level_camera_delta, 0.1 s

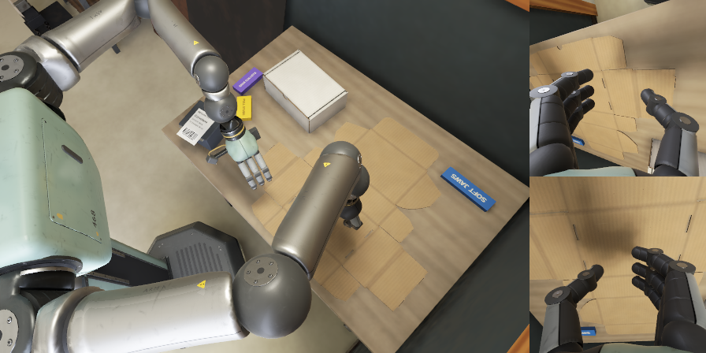R 99 863 260, 0 100 0, -68 0 73, 38, tips 0 -29 145, 23 27 146, 0 27 146, -23 27 146. L -120 851 387, 22 92 -32, -40 38 83, 64, tips 0 41 145, 23 -40 147, 0 -40 147, -23 -40 147. Base. Camera 967, -10 91 40, 99 11 0

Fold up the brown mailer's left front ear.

R500500500500500500501t500500500i500500500m500500500r500500500 L501499469495478501501t500500500i500500500m500500500r500500500 B500500500
